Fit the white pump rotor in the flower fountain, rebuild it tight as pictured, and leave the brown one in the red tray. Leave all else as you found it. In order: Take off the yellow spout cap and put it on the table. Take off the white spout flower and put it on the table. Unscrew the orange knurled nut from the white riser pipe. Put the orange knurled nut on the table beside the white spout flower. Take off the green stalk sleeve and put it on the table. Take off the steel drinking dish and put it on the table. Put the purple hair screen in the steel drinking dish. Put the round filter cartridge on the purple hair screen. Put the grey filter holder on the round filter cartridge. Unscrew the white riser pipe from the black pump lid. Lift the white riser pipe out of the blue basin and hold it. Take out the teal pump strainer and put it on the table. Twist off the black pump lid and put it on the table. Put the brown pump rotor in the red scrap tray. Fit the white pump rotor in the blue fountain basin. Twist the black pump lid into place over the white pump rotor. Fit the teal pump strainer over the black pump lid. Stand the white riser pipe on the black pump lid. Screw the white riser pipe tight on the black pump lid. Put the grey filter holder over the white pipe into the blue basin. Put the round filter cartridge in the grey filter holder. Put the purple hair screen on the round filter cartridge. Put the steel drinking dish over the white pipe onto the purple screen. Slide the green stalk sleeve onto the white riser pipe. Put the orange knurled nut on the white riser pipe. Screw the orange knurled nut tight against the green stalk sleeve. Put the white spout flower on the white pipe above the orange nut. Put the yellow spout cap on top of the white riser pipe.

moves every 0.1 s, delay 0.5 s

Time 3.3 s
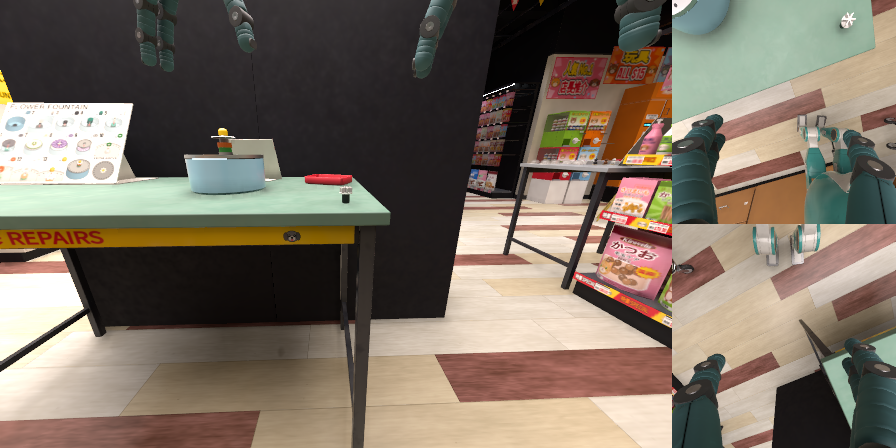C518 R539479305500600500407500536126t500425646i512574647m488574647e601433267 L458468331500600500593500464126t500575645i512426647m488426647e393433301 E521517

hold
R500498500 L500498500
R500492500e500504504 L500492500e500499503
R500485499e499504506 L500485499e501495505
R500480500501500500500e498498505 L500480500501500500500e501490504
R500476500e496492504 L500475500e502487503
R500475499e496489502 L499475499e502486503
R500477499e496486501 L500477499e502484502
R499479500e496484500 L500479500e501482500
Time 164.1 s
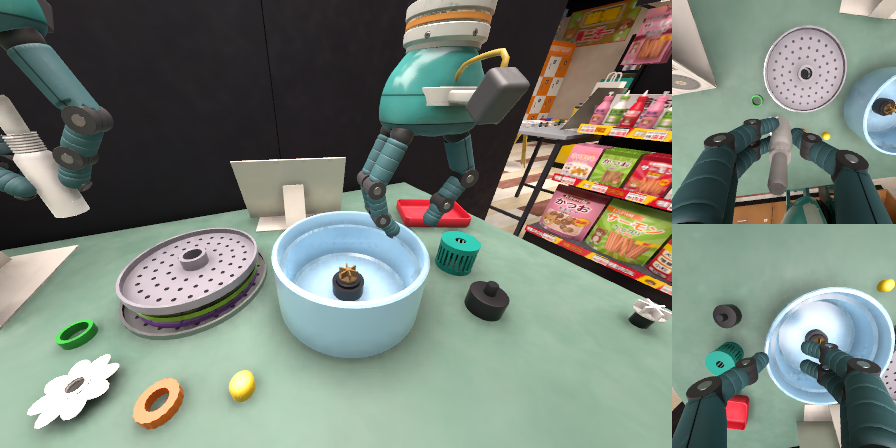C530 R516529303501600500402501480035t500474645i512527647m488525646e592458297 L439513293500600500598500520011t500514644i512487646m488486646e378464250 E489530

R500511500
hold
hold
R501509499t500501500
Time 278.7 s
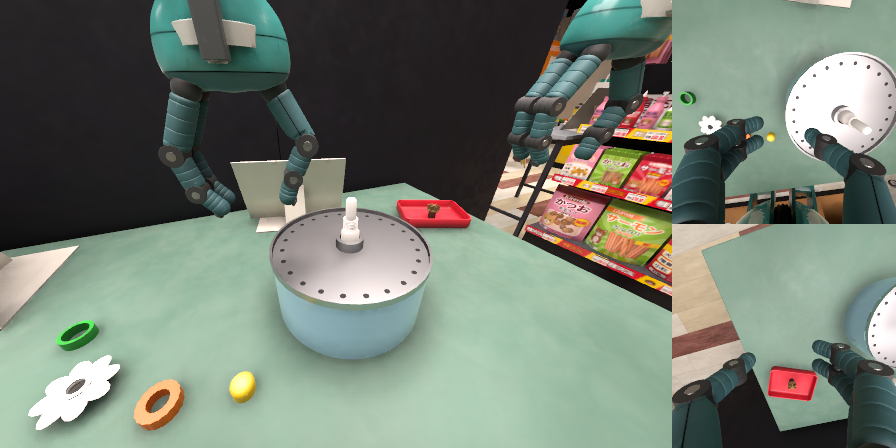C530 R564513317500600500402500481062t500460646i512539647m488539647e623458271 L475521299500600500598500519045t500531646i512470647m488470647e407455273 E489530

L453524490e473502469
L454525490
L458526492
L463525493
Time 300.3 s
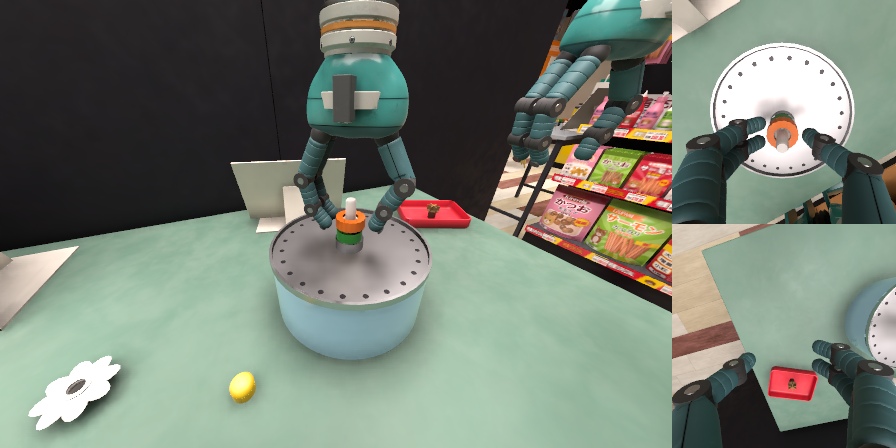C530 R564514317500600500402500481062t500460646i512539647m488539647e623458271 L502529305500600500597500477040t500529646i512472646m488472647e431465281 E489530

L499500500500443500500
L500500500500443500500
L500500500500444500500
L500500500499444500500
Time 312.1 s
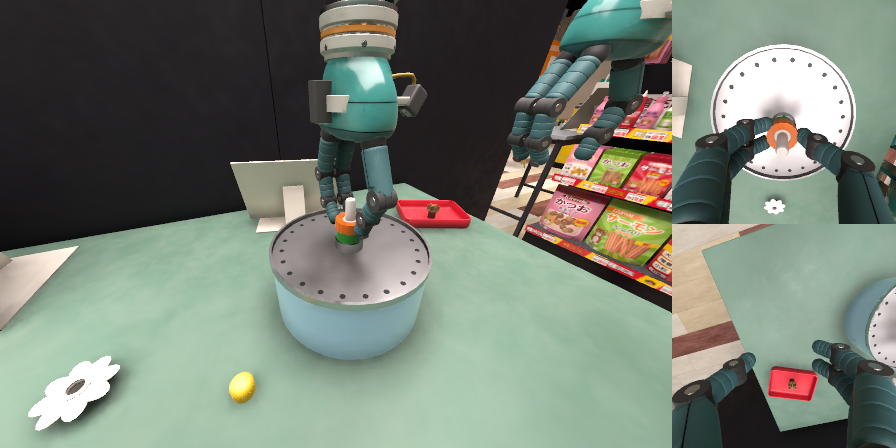C530 R564514317500600500402500481062t500460646i512539647m488539647e623458271 L502529305500600500537500407025t500521645i512480646m488478646e431465280 E489530

L499500500500530500500
L499499500500510500500
hold
hold
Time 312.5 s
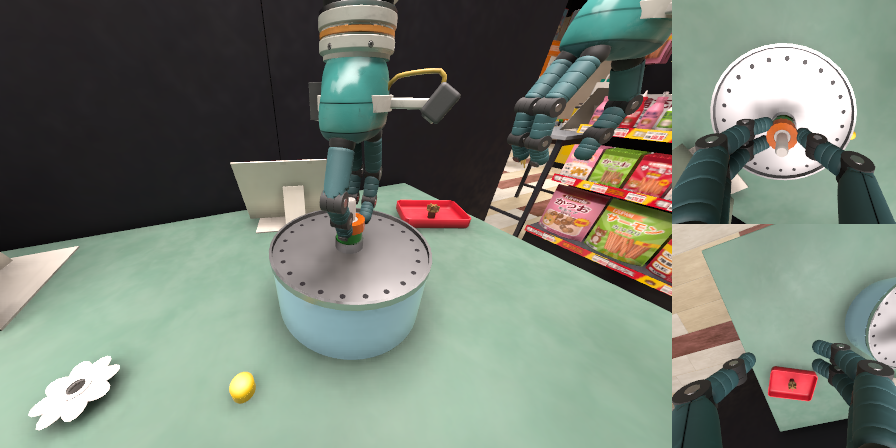C530 R564514317500600500402500481062t500460646i512539647m488539647e623458271 L502530305500600500453500412025t500521645i512480646m488478646e431465280 E489530

Lt500488496i500508498m500510497
Lt500496499i500503499m500503499
Lt500501500i500499500m500499500
L500500500t500502500i500498500m500498500
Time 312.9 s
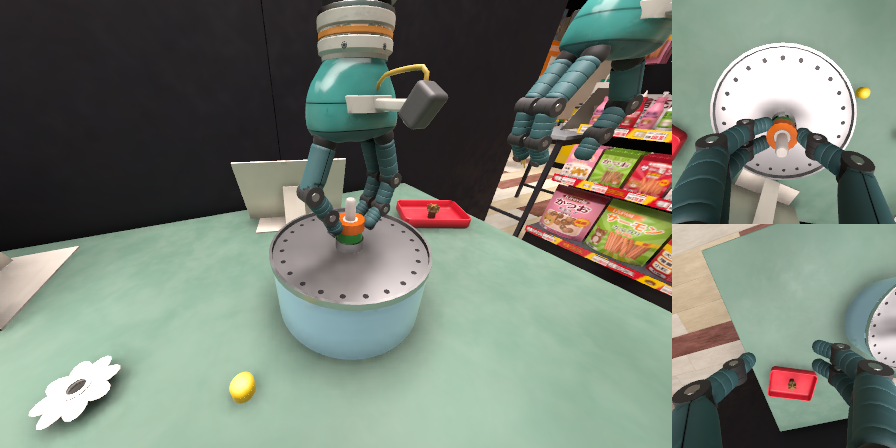C530 R564514317500600500402500481062t500460646i512539647m488539647e623458271 L502530305500600500418500443025t500521645i512480646m488478646e431465280 E489530

Lt500503500i500497500m500497500
Lt500505500i500496500m500496500
Lt500505500i500495500m500495500
Lm500498500
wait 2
L500500500500495500500
L500500500500474500500
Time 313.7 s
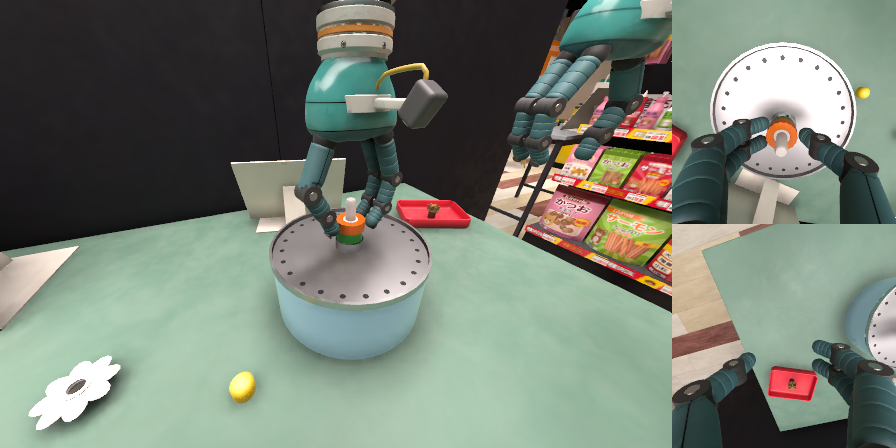C530 R564514317500600500402500481062t500460646i512539647m488539647e623458271 L502530305500600500418500443034t500526646i512475647m488474647e431465280 E489530

L501500500500454500500
L501500500500446500500
L500500500500444500500
L500500500500444500500
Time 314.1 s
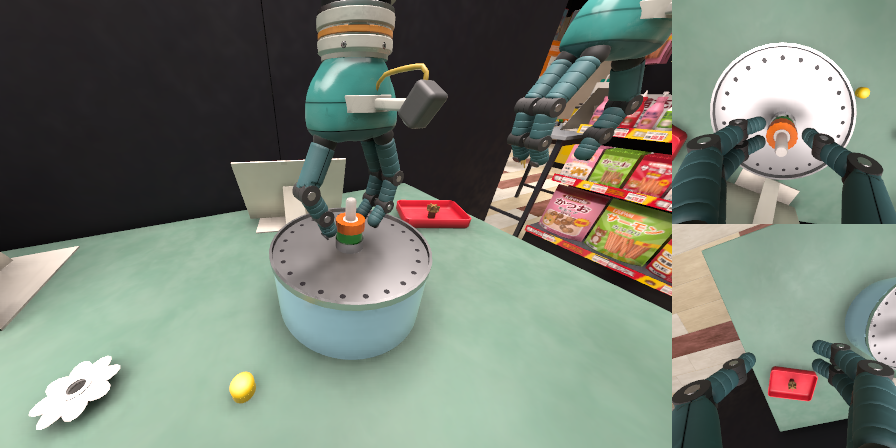C530 R564514317500600500402500481062t500460646i512539647m488539647e623458271 L502530305500600500418500442039t500529646i512472647m488472647e431465280 E489530

L501500500499443500500
L501500500499443500500
L500500500500444500500
L500500500500444500500e500496500
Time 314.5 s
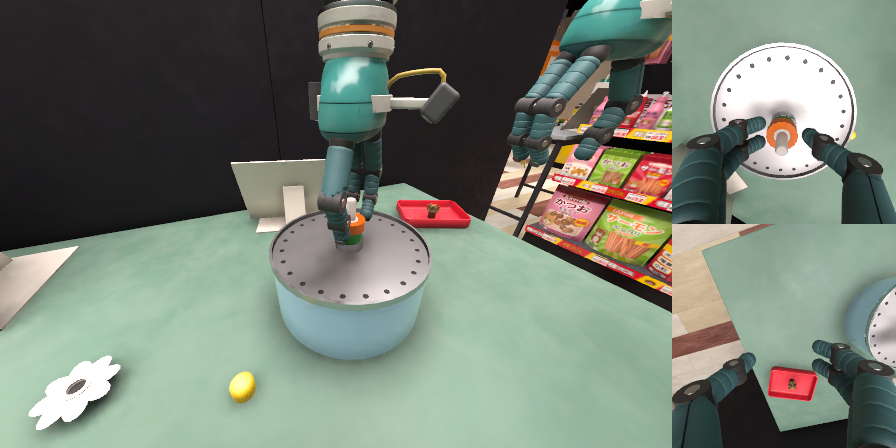C530 R564514317500600500402500481062t500460646i512539647m488539647e623458271 L502530305500600500473500404039t500529646i512472647m488472647e431465280 E489530

L500500500500443500500
L500499501500444500500
L500500501500444500500
L500500501500444500500
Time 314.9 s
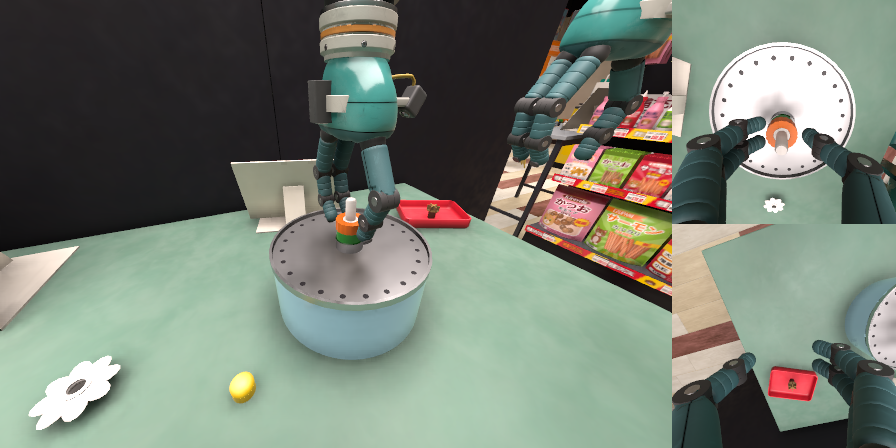C530 R564514317500600500402500481062t500460646i512539647m488539647e623458271 L502529305500600499556500417039t500529646i512472647m488472647e431466281 E489530

L500500500500444500500
L500500500500444500500
L500500500499444500500
L500500501499443500500
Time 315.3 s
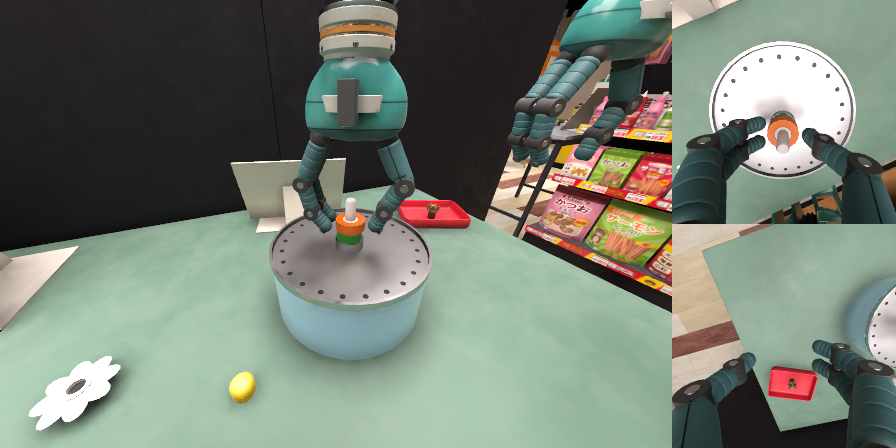C530 R564514317500600500402500481062t500460646i512539647m488539647e623458271 L502529305500600500599500488039t500529646i512472647m488472647e431465281 E489530

L500500501500443500500
L500500500500444500500
L499500500500444500500
L499500500500444500500
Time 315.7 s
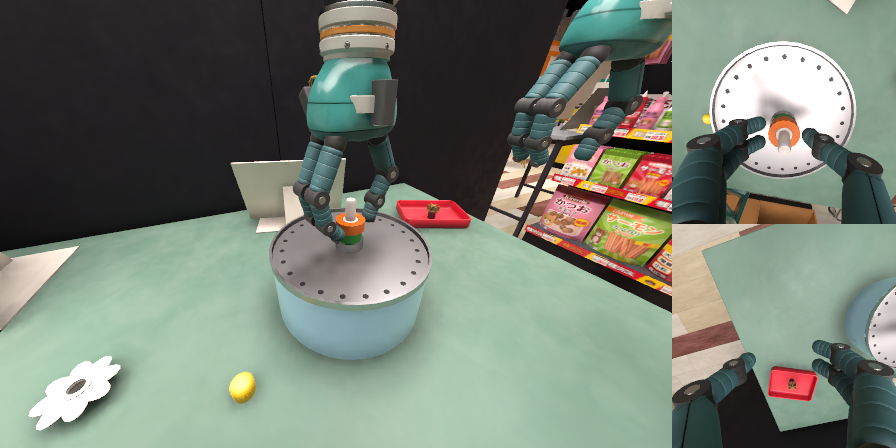C530 R564514317500600500402500481062t500460646i512539647m488539647e623458271 L502530305500600500574500567039t500529646i512472647m488472647e431465280 E489530

L499500500499444500500
L499500499499444500500
L500500499500449500500t500494500i500505500m500505500
L500500500500470500500
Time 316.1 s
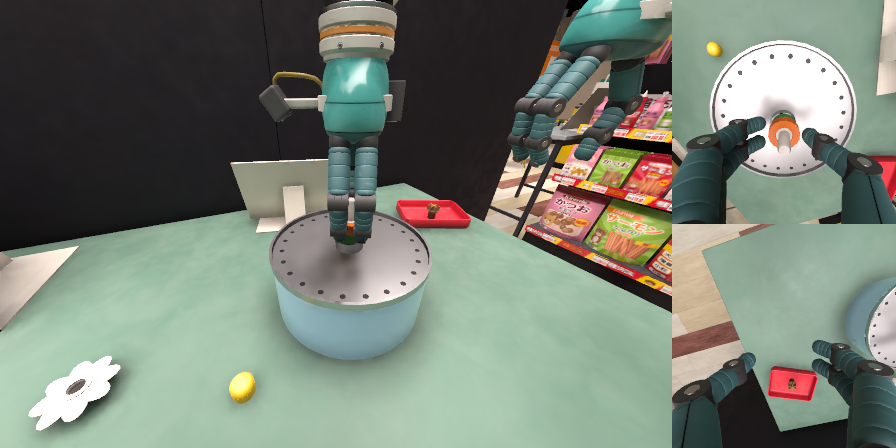C530 R564514317500600500402500481062t500460646i512539647m488539647e623458271 L502530305500600500497500600039t500529646i512472647m488472647e431465280 E489530

L500500500500490500500t500494500i500505500m500505500
Li500505500m500505500
Lt500500499i500505500m500505500
Li500505500m500501500
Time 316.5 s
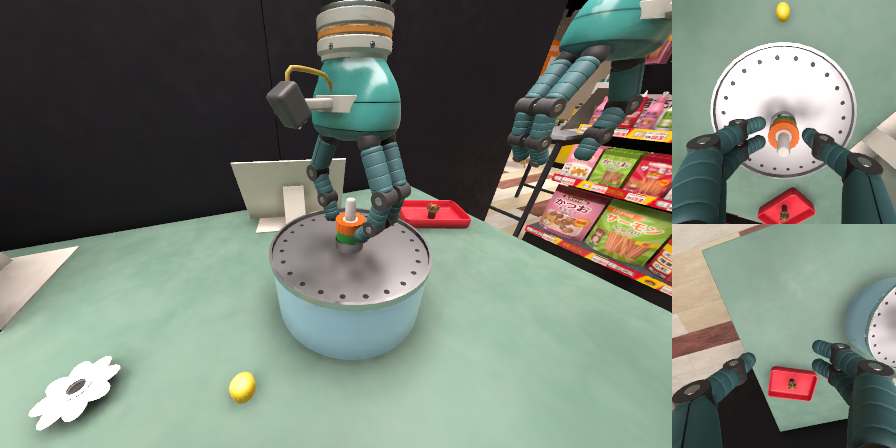C530 R564514317500600500402500481062t500460646i512539647m488539647e623458271 L502529305500600500423500564039t500528646i512472647m488472647e431465280 E489530

Lt500497499i500501499m500501499
Lt500489497i500504498m500506498
Lt500484495i500507497m500510497
Li500508497
L501500500500505500500t500487496i500508498
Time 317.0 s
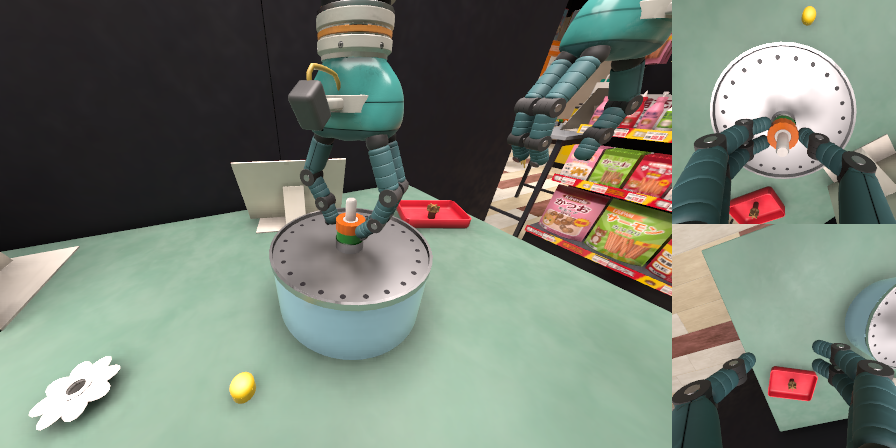C530 R565514317500600500402500481062t500460646i512539647m488539647e623458271 L502529305500600500413500549029t500524646i512479647m488478647e431465280 E489530

L501500500500526500500m500510497
L501500500500548500500
L501500500500556500500t500486495i500509497m500511496
L501500500500557500500t500484494i500510496m500512496
L501500499500558500500t500482493i500512496m500513496
L502500499501558500500
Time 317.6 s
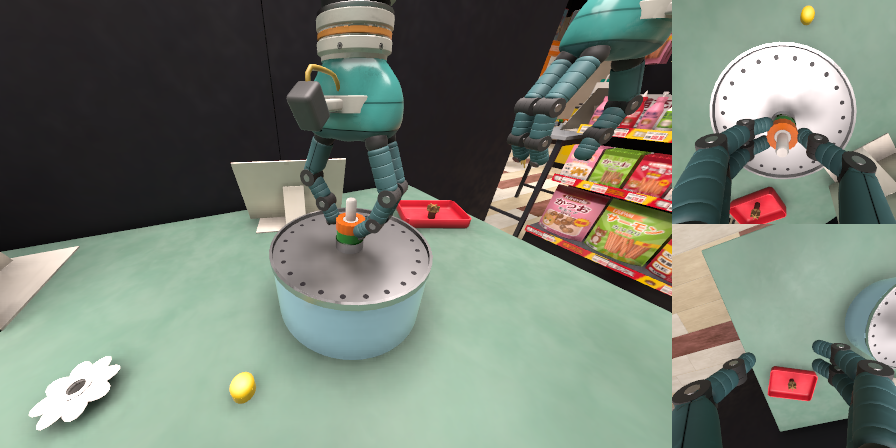C530 R564514317500600500402500481062t500460646i512539647m488539647e623458271 L502530305500600500415500552026t500522645i512480646m488479646e431466280 E489530

L502500499501558500500
L501499498500557500500
L501499498500557500500
L501500498500557500500
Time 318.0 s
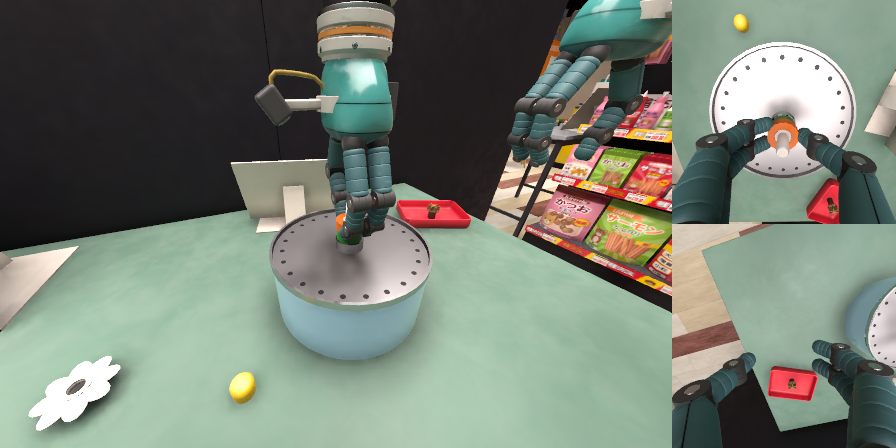C530 R564514317500600500402500481062t500460646i512539647m488539647e623458271 L502530305500600500477500597025t500522645i512481646m488479646e431466280 E489530

L501500498500558500500
L501499498500558500500
L500500498500557500500
L500500497500558500500
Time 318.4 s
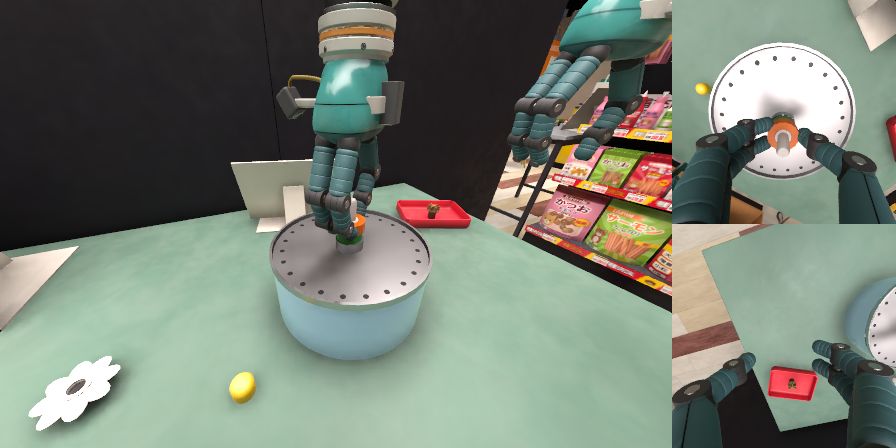C530 R564514317500600500402500481062t500460646i512539647m488539647e623458271 L502530305500600500560500580025t500522645i512481646m488480646e431465280 E489530

L500500498500558500500
L499500498500552500500
L499499498500531500500
hold
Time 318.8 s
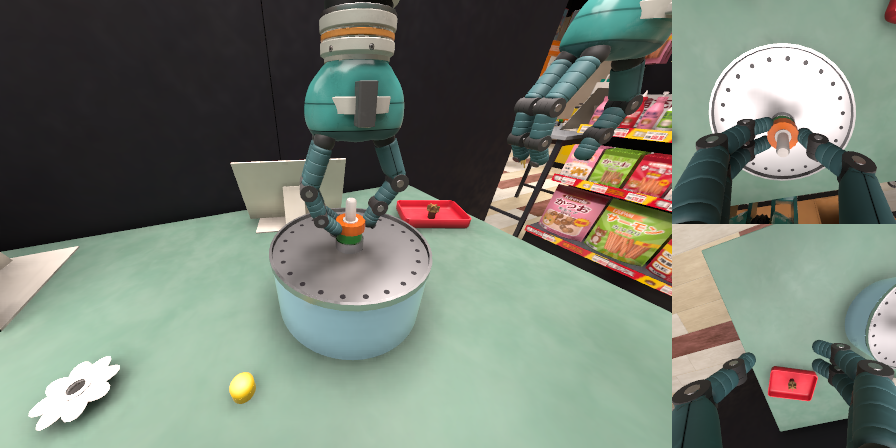C530 R564514317500600500402500481062t500460646i512539647m488539647e623458271 L502530305500600500600500505025t500522645i512481646m488480646e431465280 E489530

hold
L499500499500502500500
L500500499500511500500t500475489i500519493m500519493
L500499499500521500500t500470486i500523491m500523491
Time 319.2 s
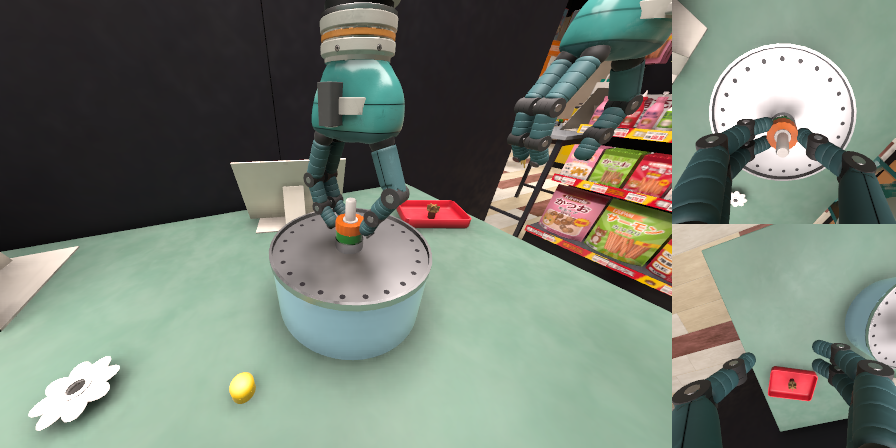C530 R564514317500600500402500481062t500460646i512539647m488539647e623458271 L502530305500600500570500429025t500522645i512480646m488479646e431465280 E489530

L500499499500525500500t500470485i500523490m500524490
L500499500500526500500i500524490
L500499500500526500500
L500499500500526500500
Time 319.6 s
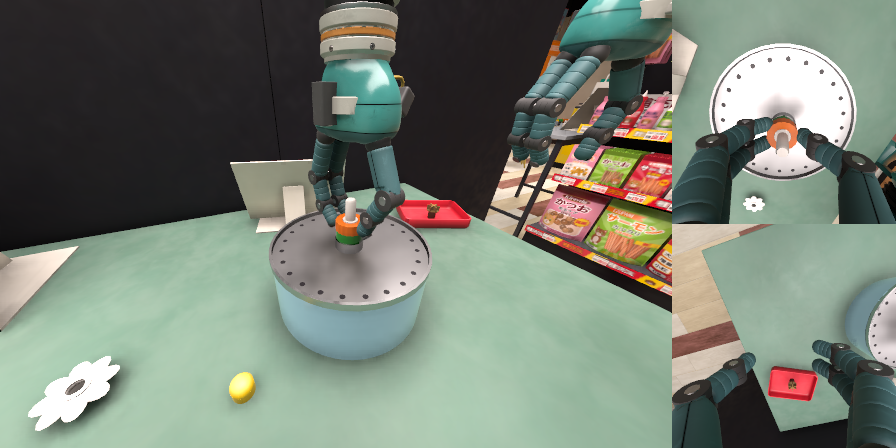C530 R564514317500600500402500481062t500460646i512539647m488539647e623458271 L502530305500600500562500422025t500521645i512480646m488479646e431465280 E489530

L500499500500527500500
L500499500500527500500
L500499500500526500500
L500499500500526500500
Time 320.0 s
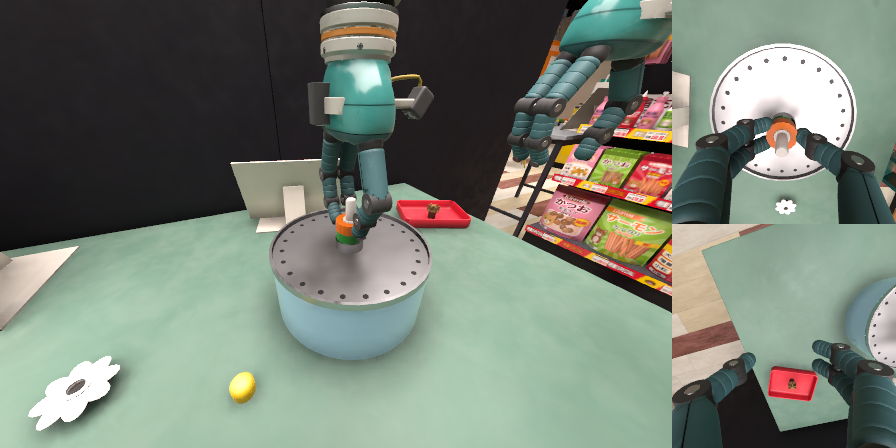C530 R564514317500600500402500481062t500460646i512539647m488539647e623458271 L502530305500600500532500405023t500520645i512480646m488479646e431465280 E489530

L500499500500527500500
L500499500500526500500
L500499500500519500500
L500500499500511500500
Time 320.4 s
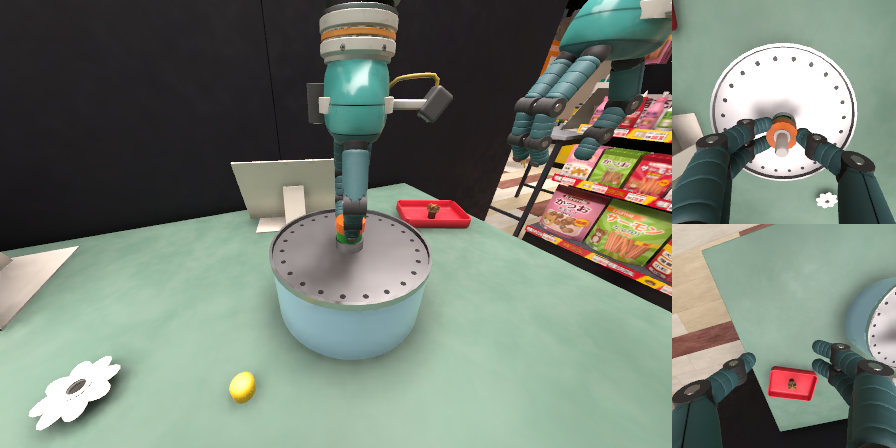C530 R564514317500600500402500481062t500460646i512539647m488539647e623458271 L502530305500600500492500400023t500520645i512480646m488479646e431465280 E489530

L501500499500506500500
L501499500500504500500
L501499500500503500500
L501499499500503500500
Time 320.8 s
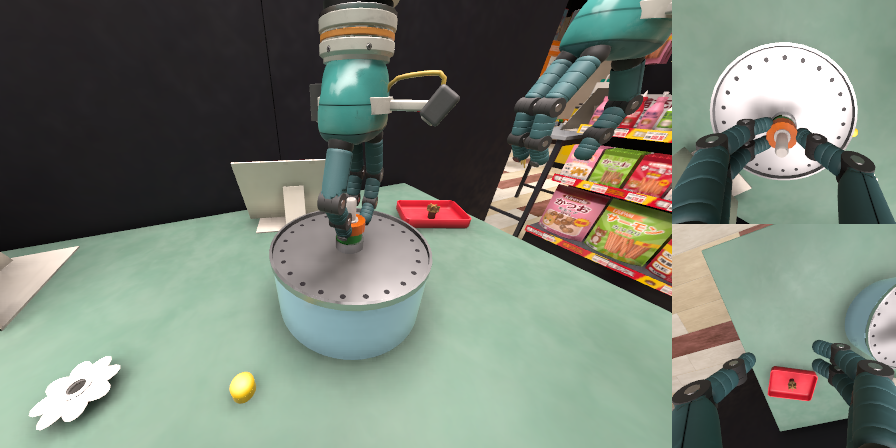C530 R564514317500600500402500481062t500460646i512539647m488539647e623458271 L502530305500600500455500411023t500520645i512480646m488480646e431465280 E489530

L501499499500503500500
L501499499499504500500
hold
L501500499500503500500
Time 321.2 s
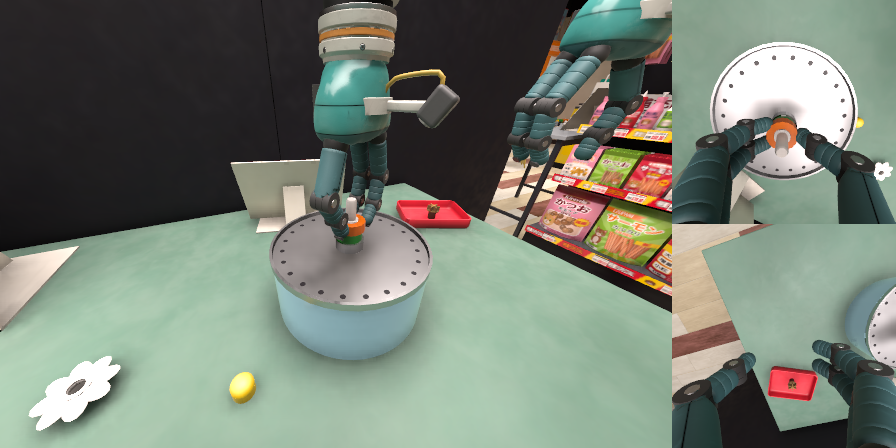C530 R564514317500600500402500481062t500460646i512539647m488539647e623458271 L502530305500600500446500416023t500520645i512480646m488480646e431465280 E489530

L500500500500500500500
hold
hold
hold
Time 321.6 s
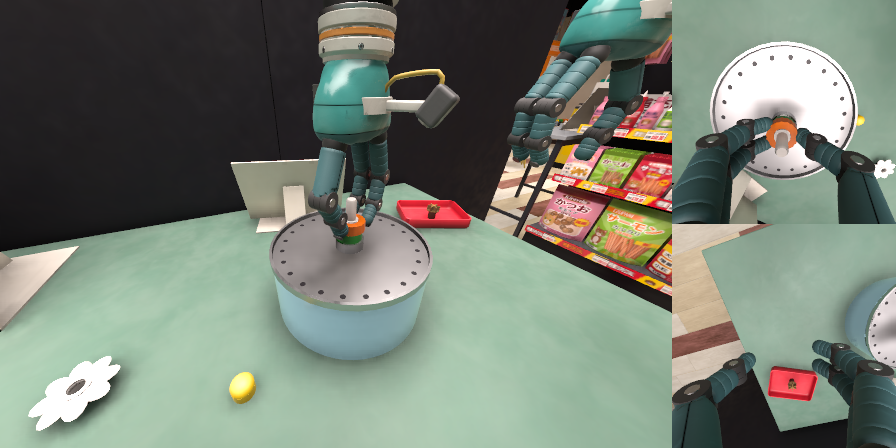C530 R564514317500600500402500481062t500460646i512539647m488539647e623458271 L502530305500600500443500418023t500520645i512480646m488480646e431465280 E489530

hold
Lt500483493i500514495m500513495
Lt500498500i500502500m500501500
Lt500501500i500499500m500499500
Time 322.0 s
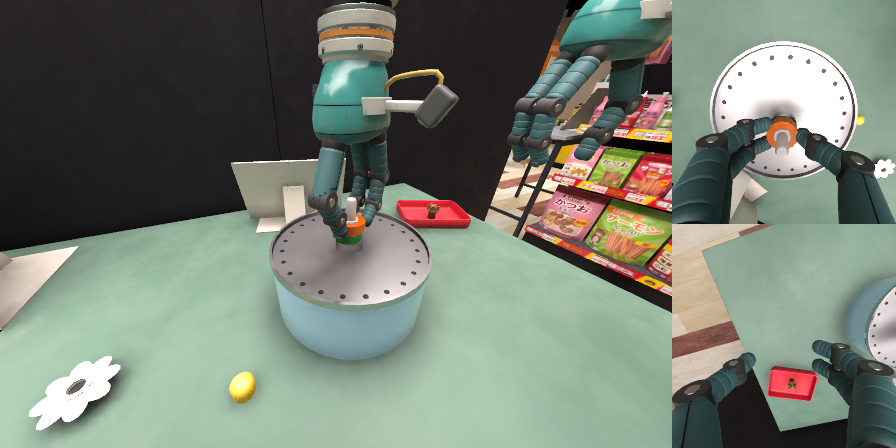C530 R564514317500600500402500481062t500460646i512539647m488539647e623458271 L502530305500600500443500418023t500520645i512480646m488480646e431465280 E489530

Lt500502500i500498500m500498500
Lt500503500i500497500m500497500
Lt500505500i500495500m500495500
Lt500506500i500495500m500494500
Lt500504500m500496500
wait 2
L500495500
L500485500
